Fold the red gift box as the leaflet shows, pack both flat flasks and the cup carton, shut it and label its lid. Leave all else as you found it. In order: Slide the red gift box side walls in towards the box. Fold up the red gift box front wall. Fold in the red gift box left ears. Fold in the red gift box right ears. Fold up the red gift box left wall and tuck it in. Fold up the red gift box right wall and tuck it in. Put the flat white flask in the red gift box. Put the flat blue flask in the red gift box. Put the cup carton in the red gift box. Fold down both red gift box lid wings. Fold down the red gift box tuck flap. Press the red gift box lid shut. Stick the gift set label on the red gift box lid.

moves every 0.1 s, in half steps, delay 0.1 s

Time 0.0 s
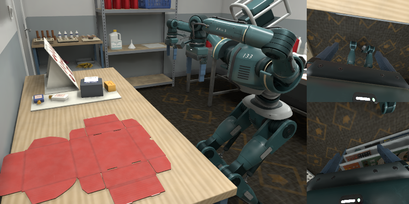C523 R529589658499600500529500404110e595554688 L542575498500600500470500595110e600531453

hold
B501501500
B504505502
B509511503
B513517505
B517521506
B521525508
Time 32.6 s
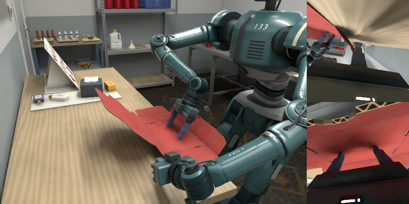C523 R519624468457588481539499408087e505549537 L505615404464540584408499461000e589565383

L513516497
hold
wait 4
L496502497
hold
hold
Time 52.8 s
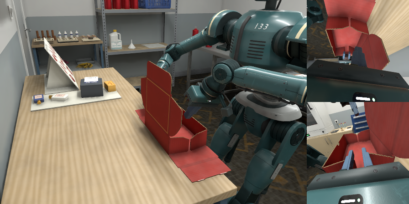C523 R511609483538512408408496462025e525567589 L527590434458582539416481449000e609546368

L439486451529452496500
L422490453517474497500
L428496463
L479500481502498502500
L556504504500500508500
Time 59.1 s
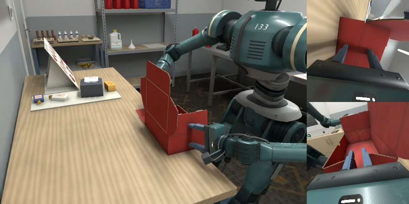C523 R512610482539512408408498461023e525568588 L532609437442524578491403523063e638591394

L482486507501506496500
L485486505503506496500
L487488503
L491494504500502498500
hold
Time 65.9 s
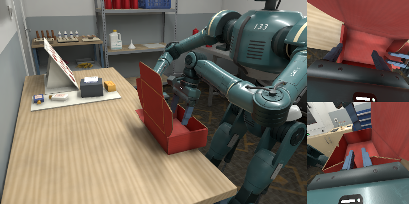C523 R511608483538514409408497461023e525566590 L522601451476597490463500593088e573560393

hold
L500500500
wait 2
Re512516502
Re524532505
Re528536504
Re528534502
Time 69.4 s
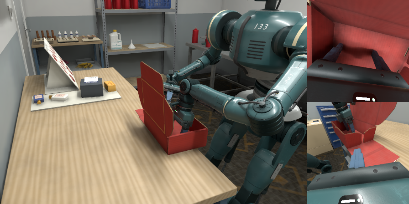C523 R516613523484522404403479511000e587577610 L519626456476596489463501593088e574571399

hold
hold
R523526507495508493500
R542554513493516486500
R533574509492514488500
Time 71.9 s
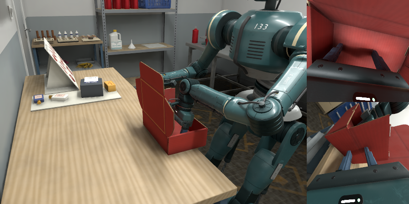C523 R506608499510524403496403475043e564593592 L519626456476596489462501593088e574571399

R491488482500490508500e477506481
R491484484502492498500
R493484484501494496500
R495486487501494496500
R496490489
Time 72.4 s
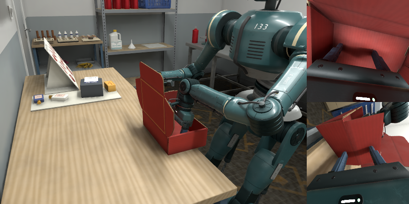C523 R504604495517526405510403476066e558595587 L519626456476596489462501593088e574571399

R495494493500498498500
hold
hold
hold
R500506488530498512500
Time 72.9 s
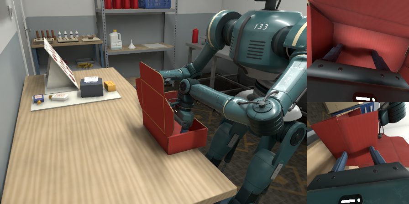C523 R503603494520525405510403476066e555594586 L519626456476596489462501593088e574571399

R503510478560496525500
R503512476569496531500
R504516480569498531500e426466481
R506518483571500531500e428478454
R505518487571500531500e428484434
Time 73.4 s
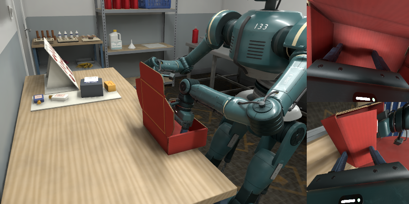C523 R504605490512569429528429435066e541585587 L519626456476596489462501593088e574571399

R502520488566502534500e435490421
R500522492564502538488e444494413
R498522498555502540500e458490428
R497524504541502539472e465480452
R494534507525500536500e477478485
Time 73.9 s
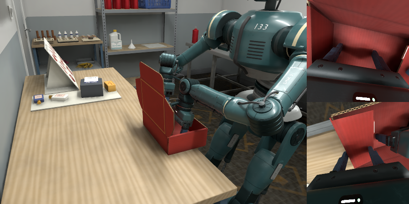C523 R505610489482597482540491409056e525582568 L519626456476596489462501593088e574571399

R496546511512498531500e490484508
R498552510506496528500e497490516
R498550510503496525461e499492516
R498530510497496516500
R500516508493498505500
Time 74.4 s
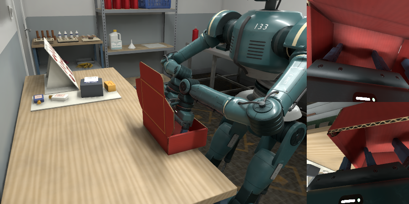C523 R502618492451587495538516409033e521577569 L519626456476596489463501593088e574571399

R500512510492500498500
R500510512493502496500
R500506510495502497500
R501504506498502498500
R502504502
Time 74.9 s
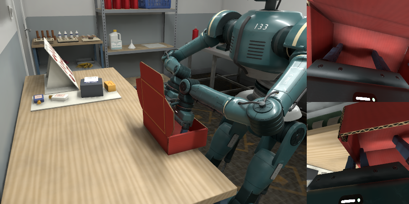C523 R502617494452586484540505408010e522574577 L519626456476596489463501593088e574571399

R502504502504500501500
hold
hold
R500524502508500502506
R499540504
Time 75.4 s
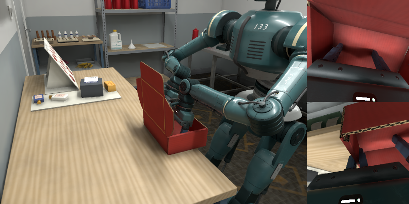C523 R502617494453586483540503408009e523574578 L519626456476596489463501593088e574571399

R501546504508500502506
R501540504
R502534502
R499532504506502499506
R499530504506502499500
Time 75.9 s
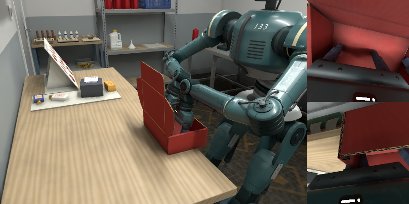C523 R502622494452586483540505409011e524576578 L519626456476596489463501593088e574571399

R499528504506502501510
R497528504509502504508
R497528504509502506500
R498528502507502506500
hold
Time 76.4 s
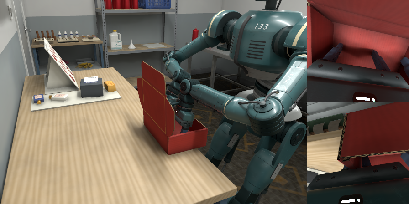C523 R502623495452587487540508409019e523576576 L519626456475596489463501593088e574571399

hold
hold
hold
R498514498496502497500 L506464501504496499500
R499502496494502491500 L514414503
R495486497494504491500 L524384501502496498500e489462483
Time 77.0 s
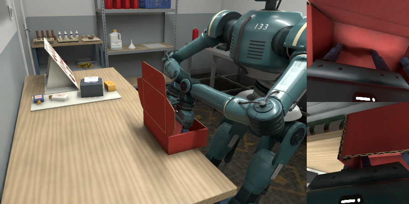C523 R503624495455588487540507409019e523576576 L520624456476597490463501593088e574570399

R496476497492502490481 L540388496503498495460e493462482
R500482498 L549402480503498495460e502440460
L552418464505500495460e514418442
L542432445507500495466e539432432
R494500501 L531442431511500498500
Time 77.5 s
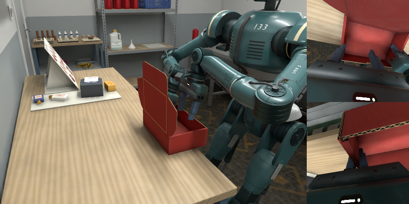C523 R502620494461591483540500408009e522574578 L530596452479597493461498592065e574555389

R462502504500490500500 L526452413512500500500
R429502506500482500500 L527458399512500502500
R415502507500478500500 L526466385510500502500
R412502508502478500500 L526474377510500502500
R412502508502480500500 L523482378510500502500
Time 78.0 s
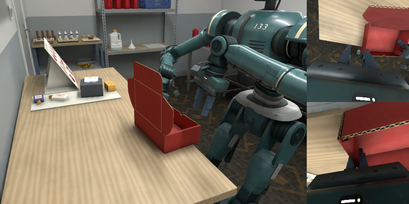C523 R490620495464591478551499414009e521569581 L538583427478597503461488591040e598546371

R414502509500480502500 L520492392508500502500
R414502511500478502500 L511498435
R414502509502478500500 L503500478
R412502508502478500500
R419502508500478500525
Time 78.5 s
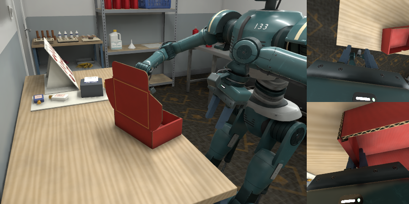C523 R466620497469591471568500426009e517563579 L542580405477597509462482591040e619542366

R450502504
R483502503502496502500
R500500500
hold
hold
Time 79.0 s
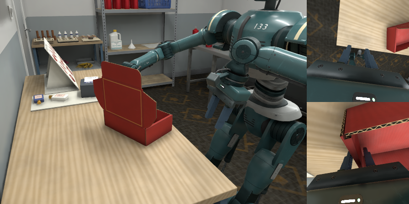C523 R455620498472591469575500434034e514562575 L542580405477597509461483591040e619542366

R500492500
R502446502507500493500
R505398507513502486500e480462490
R510378520517502485500
R519388537517502485540
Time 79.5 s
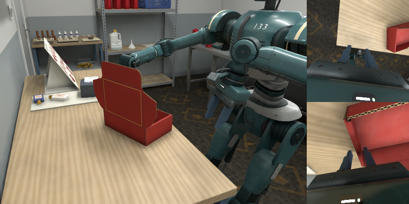C523 R456609499476593473575500433034e512558575 L542580406477597509461483591040e619542366

R531410559513512484540
R542430574509528486540
R547450569505558487540
R549466559500586488536
R550476553497600487500
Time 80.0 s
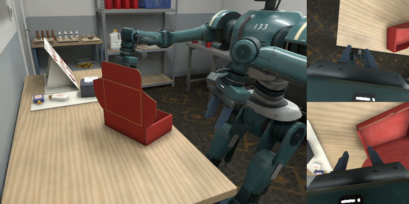C523 R465586514485598487557498418062e513548583 L542580406477597509461483591040e619542366

R550480553497602487500
R551482549496602489500
R556484546496602489500
R556486544496602489500
R557488540497602487500
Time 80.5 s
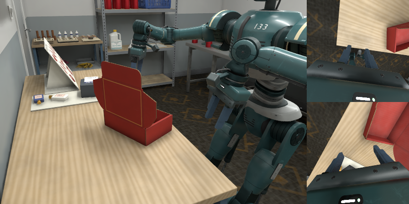C523 R479581527487599497466493406089e519545594 L542580406477597509461483591040e619542366

R560490537497600487500
R561494533496600489500
R560496527498594489500
R553498519498582489500
R534500511499552494500
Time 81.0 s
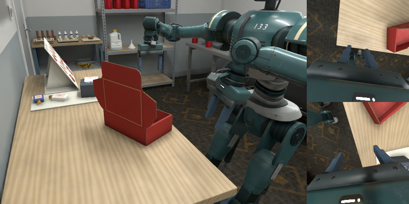C523 R495578537497600501404497472089e526542603 L542580406477597509461483591040e619542366

hold
hold
hold
hold
hold
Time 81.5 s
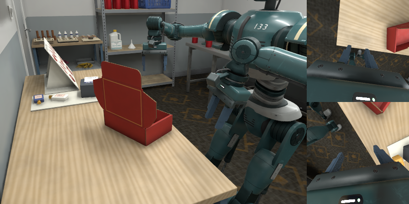C523 R499578538500600501400500494089e529541605 L542580406477597509461483591040e619542366

R500498502
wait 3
B500499501
B500496502
B500493504
L500500502 B500490507
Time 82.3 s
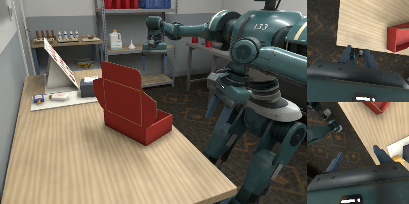C523 R499578539500600501400500494089e528541605 L542580406477597509461482590040e619542366

B500486510
B500482512
B500479514
B500476517
B501473519
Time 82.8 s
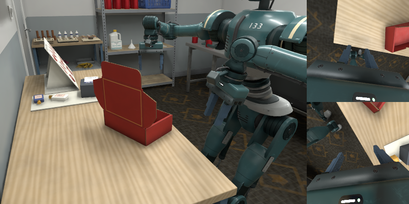C523 R494578542500600501401500490089e521541609 L542580411477597508458483589040e621543374

B501471520
B501469521
B500467523
B500465524
B501464525
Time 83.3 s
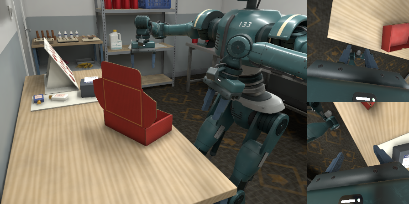C523 R484578547500600501402500482089e505541616 L543581420476597506451482585040e624543390

B501463526
B501462527
B501461527
B501461526
B501462526
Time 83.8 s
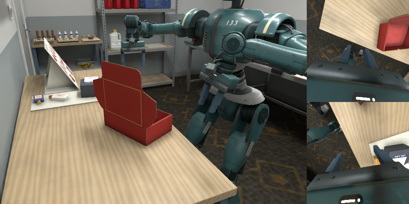C523 R471578552500600501404500472089e485541623 L542580432475597504442482580040e626543410

B501462526
B501464525
B501465524
B501467523
B500469522
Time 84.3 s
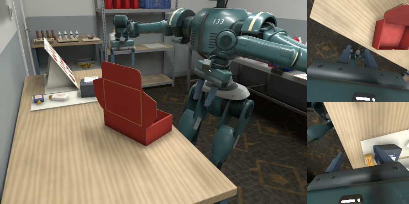C523 R458578556500600501407500463089e465541628 L540580443475597501435483574040e625542429

B500471520
B500473518
B501477516
B501480514
B500482512
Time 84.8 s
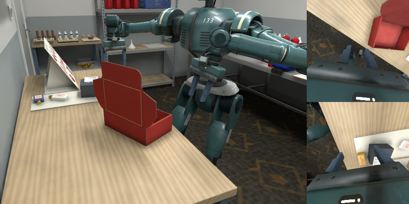C523 R447578559500600500410500456089e449541631 L537580452475597499430483569040e624543444

B500485510
B500489508
B500494505
R501500498 B500497502
hold
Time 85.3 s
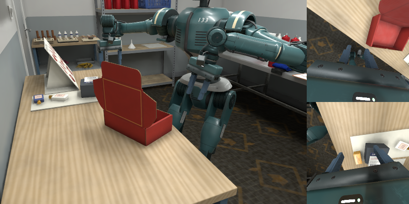C523 R442578559500600500412500453089e442541631 L536580456475597498427483566040e623543451

hold
hold
R451518496502484501490
R400538494505468504500
R383550494506456505500
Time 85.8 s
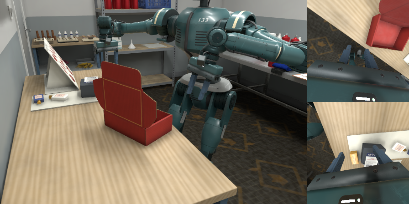C523 R435580559499600501416500446081e442542631 L536580456475597498427482566040e623542451

R381550493507448508500
R379542493506444509500
R374532492506442509500
R370522492505442511500
R365514491505442511500
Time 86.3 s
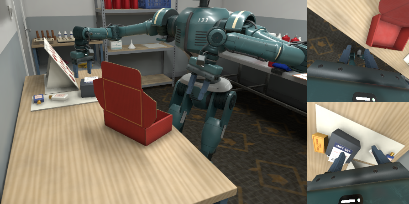C523 R402592557491600505451500413079e439546622 L536580456475597498427483566040e623542451

R377516492505448511500
R399524493503458510500
R422546495500474507500
R441562496499488504500
R467546498
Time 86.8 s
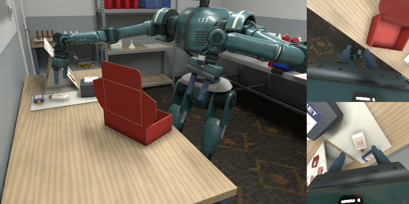C523 R375600555484599502486500401079e437548608 L536580456475597498427483566040e623542451

R490516497500498503500
hold
R500500500
R498506499
R496528495500496500500
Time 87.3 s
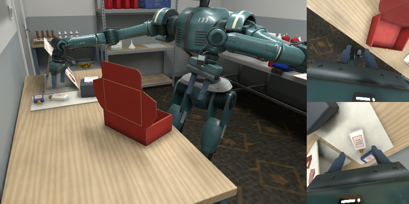C523 R372604555483598502487500401079e437549604 L536580456475597498427483566040e623542451

R496552492500490500500
R496564495
R497562498
R500552500
R500538500500498500500
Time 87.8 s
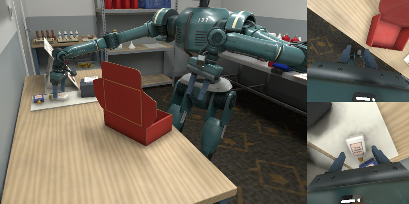C523 R371618554483598502492500400079e438554600 L536580456475597498427483566040e623543451

R500522500
R500508500
hold
R500498500500500500460
R500498500500500500460
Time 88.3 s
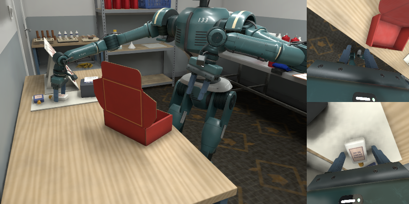C523 R371623554483598502493500400079e438556599 L536580456475597498427483566040e623543451

R500500500500500500463
R500500500
hold
hold
hold
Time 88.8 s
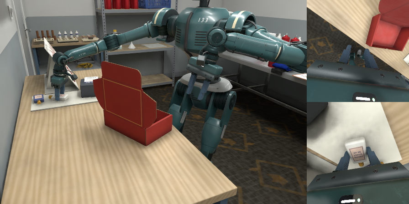C523 R371623554483598502492500400049e438556599 L536580456475597499427483566040e623543451

R500496500
R500492500
R500474500
R500456500
R500438500
R500428500
